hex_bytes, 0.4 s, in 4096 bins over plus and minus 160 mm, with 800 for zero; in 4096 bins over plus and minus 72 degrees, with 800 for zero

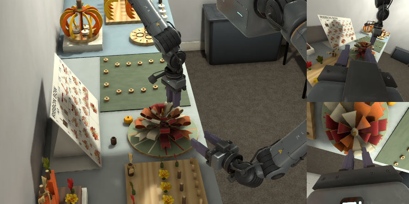R 58 1121 1491, 0 100 0, -57 0 82, 27. L 137 1034 1169, -62 1 78, 78 1 62, 49. Base. Camera 1255, -1 60 80, 100 2 0

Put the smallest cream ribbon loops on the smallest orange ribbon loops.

8027FE8687FE7FD80E8E08008008008008008007A7800800800
